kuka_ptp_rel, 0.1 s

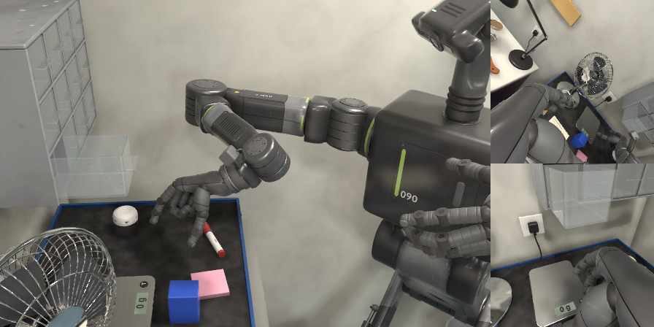R joints 98 67 -91 136 -138 113 -28, 435 -346 219, 62 -3 -79, 10 -99 11, 53, tips 15 0 124, 15 93 125, 6 44 74, -10 40 66, -21 40 59. L joints 78 48 -26 121 95 -76 108, 380 87 458, -11 -96 -28, -95 2 30, 96, tips 15 12 123, 21 -106 124, 4 -106 125, -13 -107 122, -28 -104 102. Torso joints 300. Camera 924 237 789, -67 -56 -49, -65 76 1

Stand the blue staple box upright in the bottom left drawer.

R: PTP_REL {A1 -0.28, A2 -0.77, A3 -1.45, A4 0.28, A5 -1.62, A6 0.21, A7 -2.70}
R: GRIP(52.9)
